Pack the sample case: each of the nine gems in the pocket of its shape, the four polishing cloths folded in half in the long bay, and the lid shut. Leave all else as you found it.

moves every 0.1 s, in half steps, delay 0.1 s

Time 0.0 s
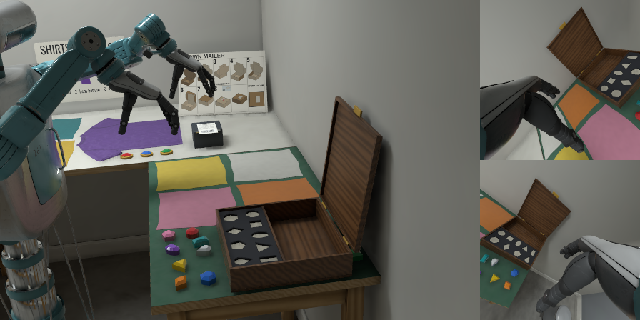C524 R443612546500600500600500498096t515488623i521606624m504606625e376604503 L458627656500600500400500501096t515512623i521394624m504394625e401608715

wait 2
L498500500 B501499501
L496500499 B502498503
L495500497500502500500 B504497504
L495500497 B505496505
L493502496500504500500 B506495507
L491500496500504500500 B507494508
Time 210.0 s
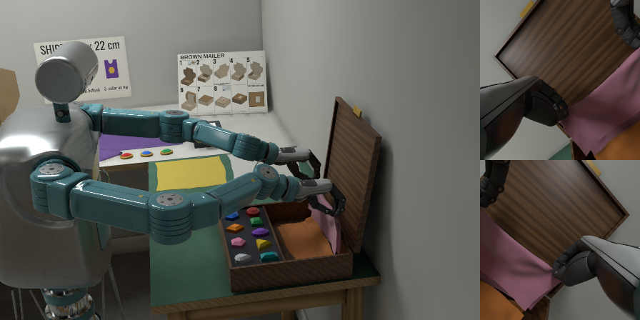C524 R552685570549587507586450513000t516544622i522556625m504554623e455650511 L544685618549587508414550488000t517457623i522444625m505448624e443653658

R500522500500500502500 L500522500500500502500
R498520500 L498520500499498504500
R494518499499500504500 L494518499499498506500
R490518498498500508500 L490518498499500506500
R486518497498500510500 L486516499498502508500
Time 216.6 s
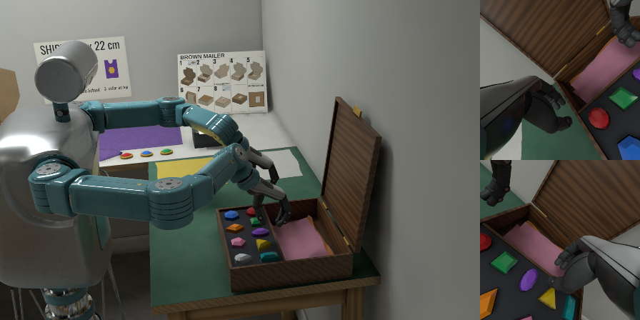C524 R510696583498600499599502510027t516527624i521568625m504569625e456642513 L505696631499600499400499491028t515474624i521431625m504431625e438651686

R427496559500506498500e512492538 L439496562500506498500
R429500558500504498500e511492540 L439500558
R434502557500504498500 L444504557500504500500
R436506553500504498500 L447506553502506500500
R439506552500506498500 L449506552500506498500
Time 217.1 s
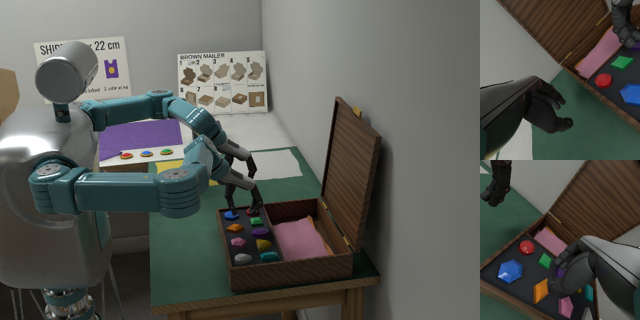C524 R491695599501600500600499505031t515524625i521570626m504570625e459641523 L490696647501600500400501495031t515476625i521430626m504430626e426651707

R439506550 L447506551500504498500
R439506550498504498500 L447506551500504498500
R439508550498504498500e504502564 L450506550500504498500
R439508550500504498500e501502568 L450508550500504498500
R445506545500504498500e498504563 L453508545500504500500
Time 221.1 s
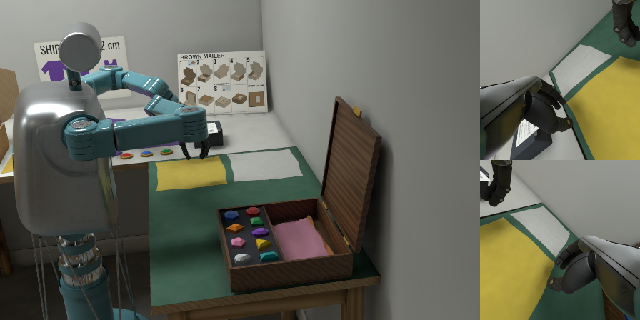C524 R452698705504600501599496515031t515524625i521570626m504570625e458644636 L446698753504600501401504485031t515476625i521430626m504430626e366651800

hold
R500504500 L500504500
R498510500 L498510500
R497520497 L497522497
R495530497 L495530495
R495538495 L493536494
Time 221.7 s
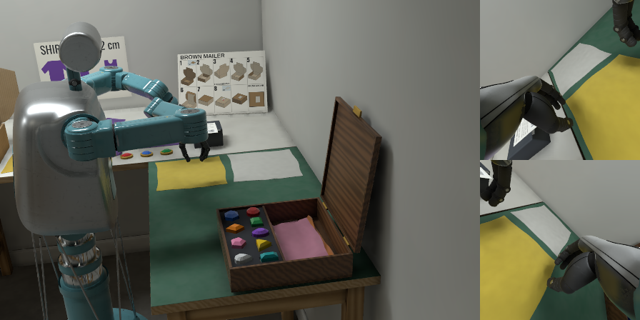C524 R452701705504600501599496515031t515524625i521570626m504570625e458645636 L445701753504600501401504485031t515476625i521430626m504430626e366652800

R495542495 L491542494
R495544495 L491544494
R495544495500500498500 L493544494
R495544495e497520503 L495544495
R495542495e497516503 L495542497500500502500
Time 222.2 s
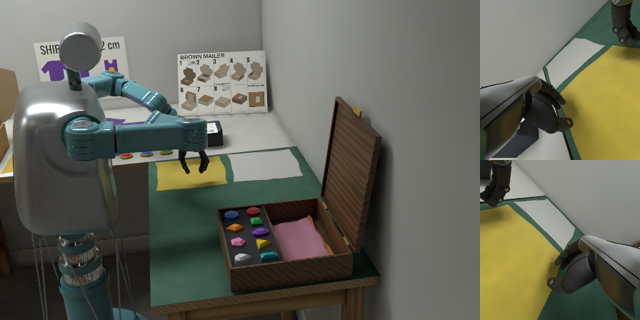C524 R450712703505600501599495515031t515524625i521570626m504570625e458652636 L443712751504600501401504485031t515476625i521430626m504430626e365657800

R497536497 L495536497
R498530500 L497530497
R498520500 L498522498
R498514500 L500514500
R500510500 L500510500
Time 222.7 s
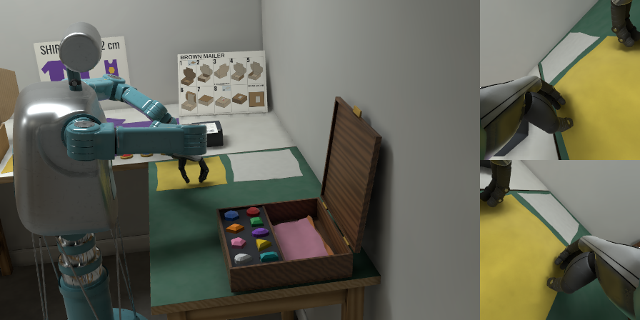C524 R450720703505600501599495515031t515524625i521570626m504570625e457656636 L443720750503600500401503485031t515476625i521430626m504430626e366661799

R500512500 L500512500
R500512500 L500512500
R500510500 L500508500
L500508502
hold
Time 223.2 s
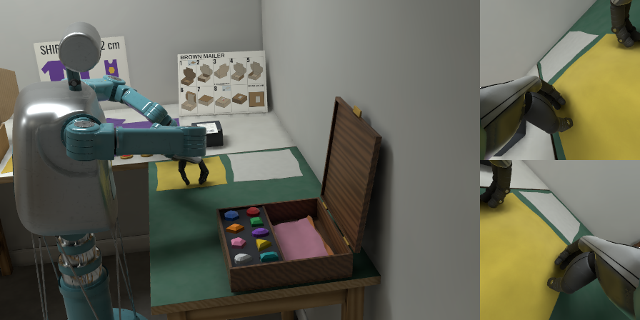C524 R449722703505600501599495515030t515525624i521570626m504570625e457657636 L442722750503600500401504485031t515476625i521430626m504430626e366662798

Rt501502500i500498500m500499500 Lt501497499i500503499m500502499
Rt501506499i500495499m500498499 Lt501493499i500505499m500503499
Rt500503500i500496500m500495500 Lt501488497i499508498m500504498
Rt501506499i500496499m500498499 L502506502t502482495i499510497m500505498
Rt501499500i500499500m500499500 Lt502480494i499509497m500505498
R504508499t501504500i500498500m500499500 Lt501486496i500506498m500504499
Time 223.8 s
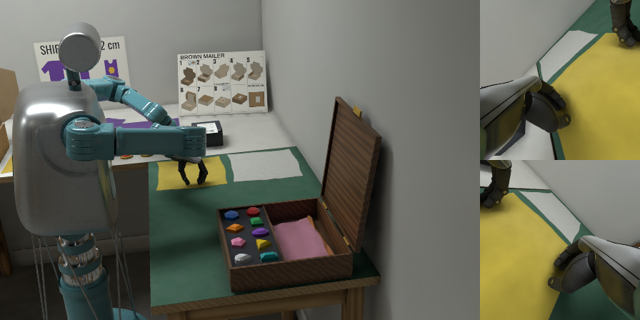C524 R449722703504600501599496515025t514526624i521565625m504567625e457657636 L442723750503600500401503485012t516465622i520439623m504435624e366662798

Rt502511498i500495499m500497500 Lt500496499i500502500
Rt501501500i500501500m500501500 Lt500502502m500501501
Rt501508498i500497499m500498499 Lt499516505i501492503m500496502
Rt501502500i500503501m500500501
Rt501502500m500500501 Lt499507503m500497502
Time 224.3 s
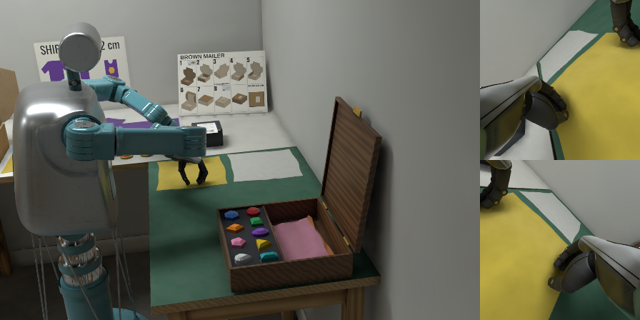C524 R449722703504600501599496515023t514526624i521563625m504566625e457657636 L442723750504600500401504485009t516463622i521439624m504437624e366662798

Rt501508499i500498500m500499500 Lt500498500i500501500m500501500
Rt502516496i500491497m500496498 Lt500493499i500505499m500503499
Rt503521494i500488496m500494497 Lt500492498
Lt500495499
Rt501507498i500498500m500498500 Lt500498500i499500500
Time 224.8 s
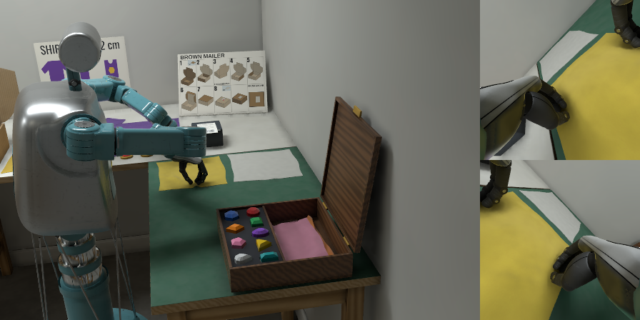C524 R450723703504600501599496515002t516540621i521555622m504561623e457658636 L442722750503600500401503485008t516462623i521440624m504438624e366662798

Rt499498501i500501501 Lt500501501i500498501m500500501
Rt500500501i500499501m500499501 Lt500500501i500499500
Rt500506499i499495499m500496500 Lt500495498i500503499m500502500
Rt501507498 Lt501492497i500506498m500503499
Rt501508498i500494498m500495499 Lt501487495i499508498m500505499
Rt501506498 Lt501489496i500507498m500505499
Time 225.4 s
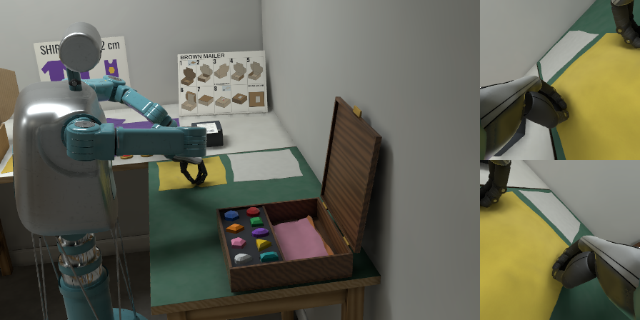C524 R450723703505600501599495515000t516544621i520554623m504558624e457658637 L443723751503600500401504485000t516456621i521443623m505439624e366662798

Rt501506498i500494498m501496499 Lt500495498i500503499m500503499
Rt501508497i499492497m501497499 Lt499510504i500496502m500499501
Lt499510504i500499502m500501502
Ri499492497
Rt500492503i500504501m499504502 Lt500503501i500497501m500498501
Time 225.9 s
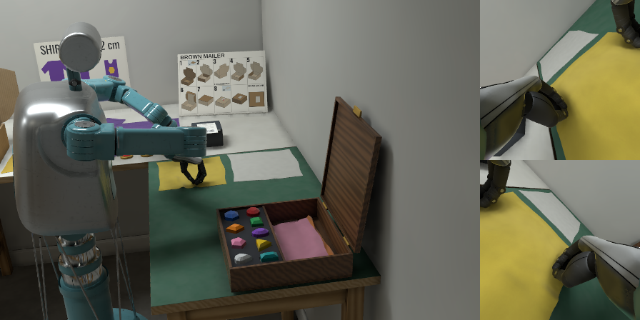C524 R450722703505600501599495515000t516545621i521554624m505554623e457658637 L443722751504600500401504485001t515459623i521443625m505443625e366662798

Rt500498501i501500500m499502501 Lt501494498i500503499m500501499
Rt501505499i500496499m500500501 Lt501488496i500506497m500503498
Rt501508497i500494498 Lt501490497i500506498m500503499
Lt501495499
Rt502510496i499492497m500497499 Lt501494498i499505498
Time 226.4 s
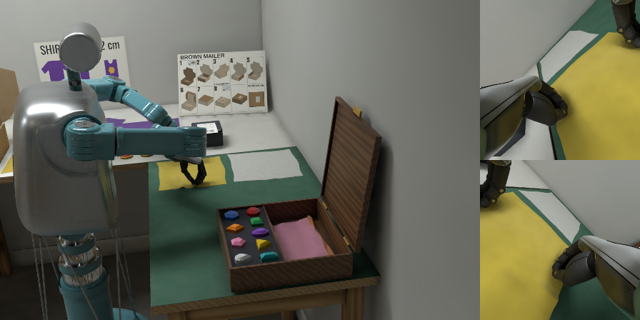C524 R450722703505600501599495515000t515545622i521554624m504555624e457658636 L443722751504600501401504485000t515454622i521444624m505445623e366662798

Rt502510496 Lt500504503i500501502m500502502
Rm500497499 Lt500503502i500501501
Rt500495504i500499502m500499502 Lt500501502i500502501m500503501
Rt500496503m500498502 Lt500497501i500505500m500505500
Rt501498502i501498501 Lm500501500
Rt501502501i501495499m500495500 Lt500496500i500507499
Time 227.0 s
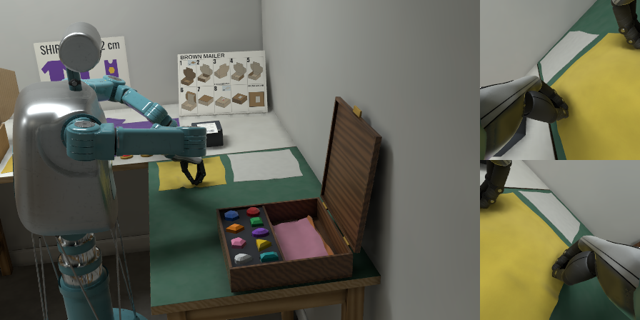C524 R450722703505600501599495515000t514543624i521553626m504553625e457658637 L443722751504600501401504485000t515457625i521446626m504447626e366662798

Rt501503501i500494499m500495500 Lt501493498i499508498m500505499
Rm500495500 Lt501486495i499512496m500508498
Rt501504499i499496499m500498499 Lt502479491i498516493m500510496
Rt502512496i499489496m500493497 Lt503477491i498517493m501510496
Rt503521492i498484494m500491496 Lm501508496
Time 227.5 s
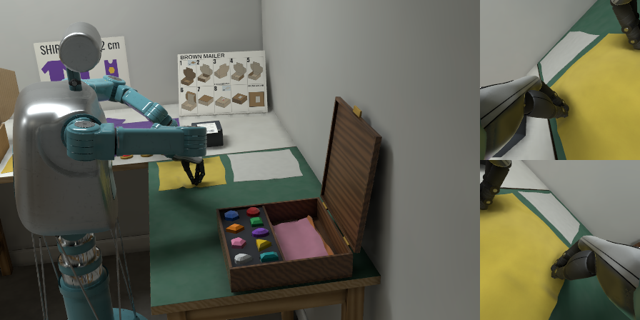C524 R450722703505600501599495515000t514543625i522552626m504550626e457657637 L443722750504600501401504485000t514454625i521448626m504450626e366662798

Rt503523491i497483493m501491496
Li498517493
hold
Ri494490495
hold
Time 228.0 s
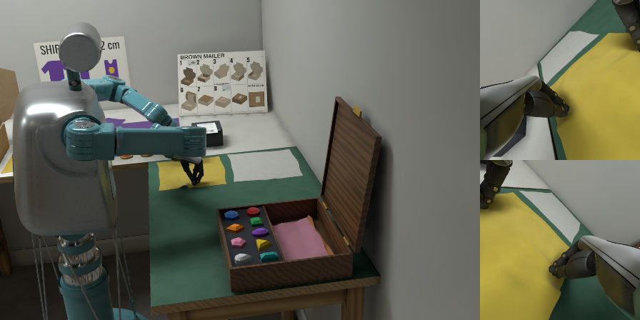C524 R449722703505600501599495515000t515547624i525546624m505546625e457658636 L443722751504600501401504485000t514453625i523449626m505450626e366662798

Rm499493497 Li496516493
hold
Rm500494497
Rt503520492
hold
Rt503520492
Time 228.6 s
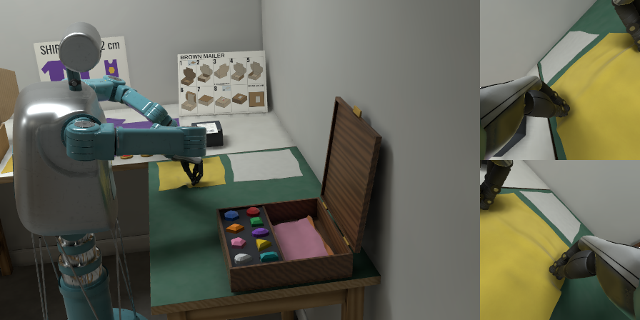C524 R449722703505600501599495515000t514547624i524546624m504544624e457658637 L443722751504600501401504485000t514453625i523450626m505450626e366662798

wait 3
R502498498 L498498500
R502492498 L496492499
R502486500t502513495i496494497m500500499 L498486500t502487494i497511495m500504497
R498486502t501505498i496499499m500502500 L498486500t501495498i498506498m500502499
Rt500491501i498506501m500508501 L498492500t501508500i498495500m499494500
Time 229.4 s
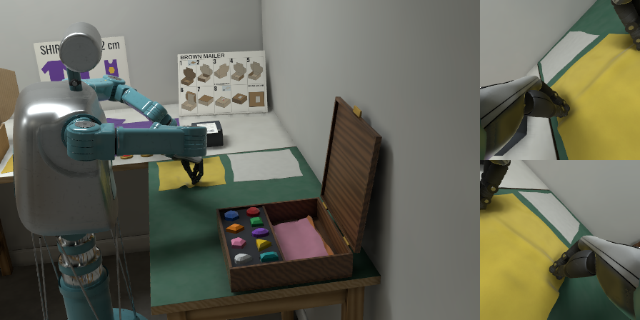C524 R450720703505600501599495515000t514549624i524547625m504546625e457657636 L442720751503600501401503485000t515453624i524449626m505451625e365661799

R498498500t501494501i499503501m500503501 L498498500500500502500t500503500i498500500m500499500
Rt501490501i499505501m500507501 Lt500507500i498497499m500494500
R498500500500500502500t501491501i499503500m500505501 Lt501502500i500498500m500499500
Rt501485501i500509501m499512502 L498500500t501506500i500495499m500493500
R498500500t500490502i500504501m499506502 Lt501501500i500498500m500499500
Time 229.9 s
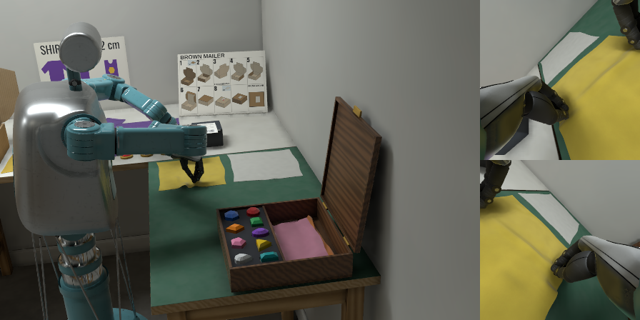C524 R449720703504600501599496515000t514548622i522551625m504549624e457656636 L442720750503600500401503485000t514460625i521447626m504446625e365661799

R498500500t500485502i500508500m499511502 L496500499500500502500t500506500i500493500m500494500
R496500499t500494501i500503500m500504501 Lt500502500i500497500m500499500
Rt500491500i500508499m501508500 L498500500t500507500i500492500m500493500
Rt501497500i499503500m501503500 Lt500502500i500498500m500499500
R498500500500500502500t500493500i499507500m500507500 L498502500t500506500i500494500m500494500e502492500
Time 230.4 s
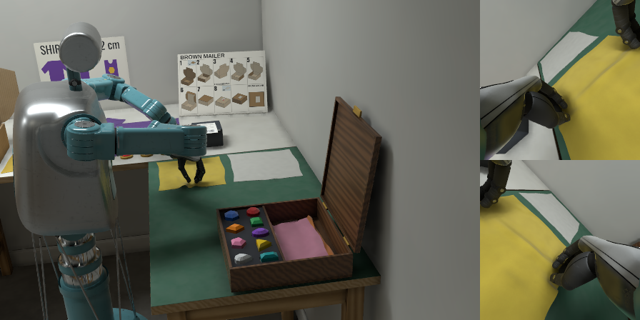C524 R448720703504600501599496515012t514533624i522560626m503560626e457657636 L441719750502600500401502485009t515465625i522441625m504441625e365660799

Rt501490501i499510500m500510500 L498502500500500502500t500510500i500490500m500490500
R498504500t500488501i500512500m500512500 L498502500t500514500i500486500m500486500
R498508500 L498506500
R500510500t500495500 L500510500
R500510500 L500512500
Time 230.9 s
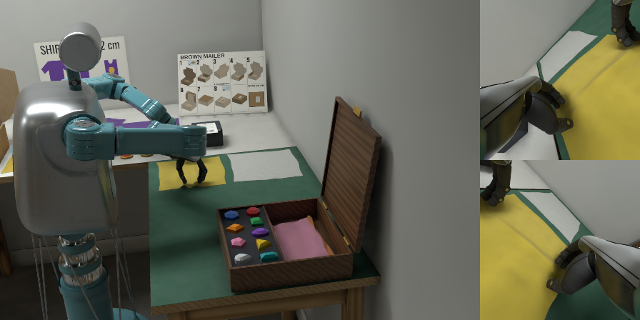C524 R448720702503600500599497515039t515520625i521575626m504574626e457657636 L441720750501600500401501485039t515480625i522425625m504426625e365660799

R500510500 L500510500
R500508502 L500508500
R500506500
hold
Rt501499500
